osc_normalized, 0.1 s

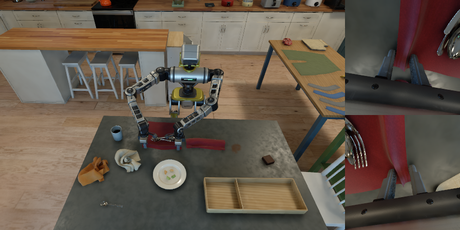R 504 -302 13, 0 0 -100, 100 1 0, 26. L 504 -56 13, -1 0 -100, -100 -1 1, 29. Base. Camera 1450 -19 1210, -73 -6 -68, -7 100 -1

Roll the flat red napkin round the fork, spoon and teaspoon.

[0.002, 0.000, -0.003, 0.000, 0.000, 0.000, 0.55, 0.000, 0.000, 0.000, -0.002, 0.003, -0.001, 0.52, 0.000, 0.000, 0.000]
